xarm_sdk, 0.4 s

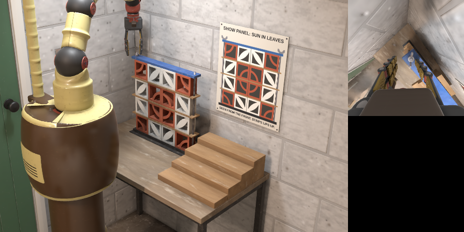R 632 374 482, 0 0 -100, 84 -54 0, 56. Base. Camera -917 -1639 1255, 61 67 -41, 74 -67 1
arm.set_servo_cartesian([632.2, 373.9, 482.0, 179.9, -0.2, 57.1])
arm.set_gripper_position(359)
base.move(0.0, 0.0, 0.0)

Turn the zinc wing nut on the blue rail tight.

arm.set_servo_cartesian([650.9, 373.6, 471.2, 180.1, -0.1, 57.0])
base.move(-0.1, -0.1, 0.0)
